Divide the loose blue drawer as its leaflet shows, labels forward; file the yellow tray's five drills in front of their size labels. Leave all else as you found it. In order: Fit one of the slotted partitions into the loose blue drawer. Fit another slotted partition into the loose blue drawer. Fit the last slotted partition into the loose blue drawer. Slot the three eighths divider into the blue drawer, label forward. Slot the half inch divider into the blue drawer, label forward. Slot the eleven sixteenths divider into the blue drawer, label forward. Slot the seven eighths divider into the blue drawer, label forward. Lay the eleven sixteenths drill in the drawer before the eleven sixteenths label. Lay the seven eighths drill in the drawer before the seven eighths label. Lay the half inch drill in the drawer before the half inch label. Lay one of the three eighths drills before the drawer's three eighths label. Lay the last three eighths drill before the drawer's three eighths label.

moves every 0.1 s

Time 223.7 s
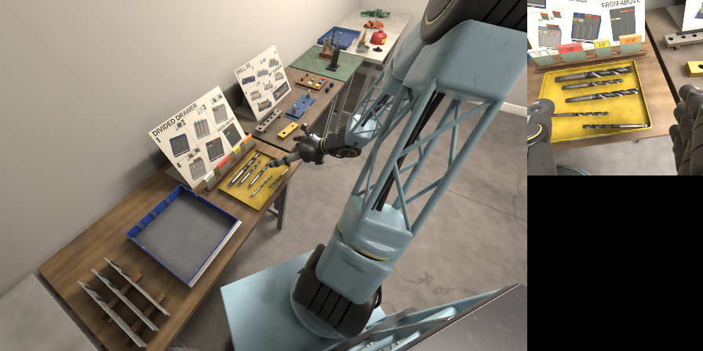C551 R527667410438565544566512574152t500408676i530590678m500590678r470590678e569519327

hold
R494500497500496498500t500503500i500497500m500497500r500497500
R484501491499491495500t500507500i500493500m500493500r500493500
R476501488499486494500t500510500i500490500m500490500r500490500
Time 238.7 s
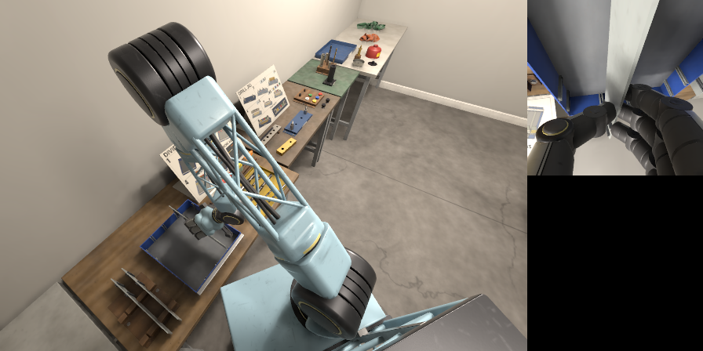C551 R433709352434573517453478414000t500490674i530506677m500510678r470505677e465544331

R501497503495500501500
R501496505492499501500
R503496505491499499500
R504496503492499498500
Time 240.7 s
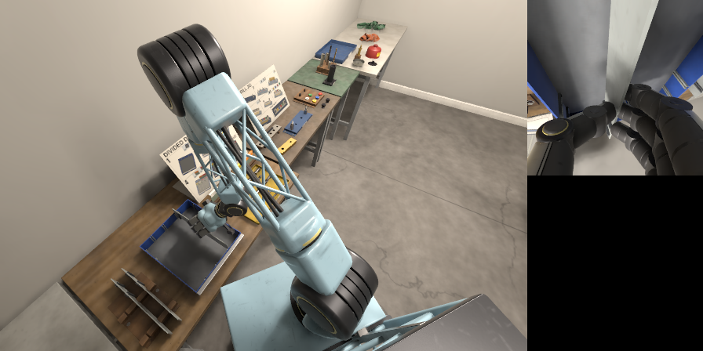C551 R434714353434575505454466418000t500490674i530506677m500510678r470505677e470548341

hold
R501500500
hold
hold
R501510499
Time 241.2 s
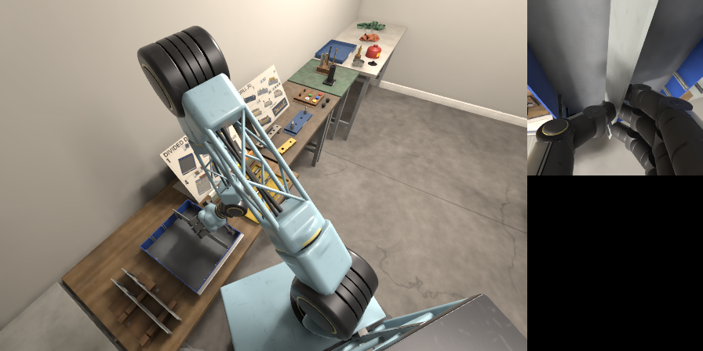C551 R434715353434575505454466418000t500490674i530506677m500510678r470505677e469548342

R501520499
R501522499
R502516499
R502509499
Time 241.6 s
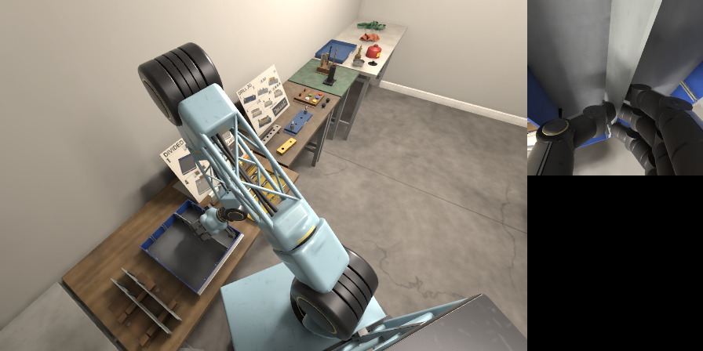C551 R434723353434575505454466418000t500490675i530506678m500510678r470505677e465557346

hold
R501501500500500500500
hold
R500502500t500513494i500493496m500481490r500495497
Rt500504498i500497499m500493497r500498499
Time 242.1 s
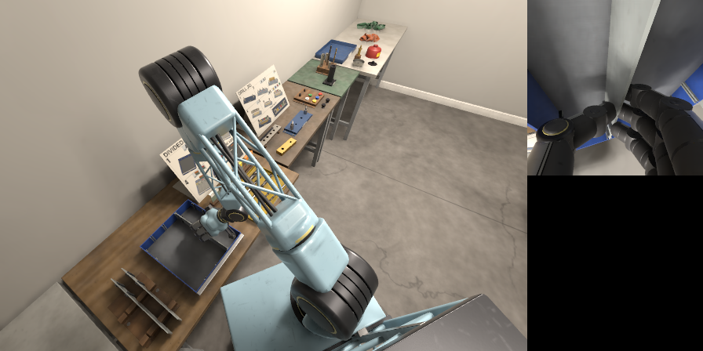C551 R434723353434575506455466418000t500490674i530506678m500510678r470505677e464558347

Rt500499500i500501500m500500499r500501500
Rm500500499
Rt500499500m500500499r500501500
Rt500499500i500501500m500500499r500501500
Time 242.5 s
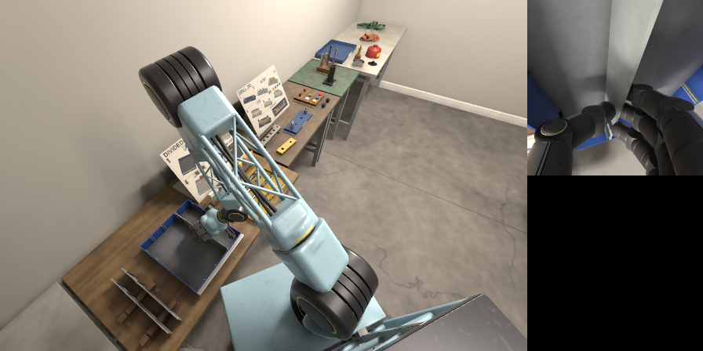C551 R434724353434575506455466418001t500488674i530508678m500513678r470506677e464558347

Rt500497500i500503500m500502500r500504500
Rt500492500i500509499m500506500r500511500
Rt500490501i500508500m500506500r500514501
Rt500493501m500503500r500510501
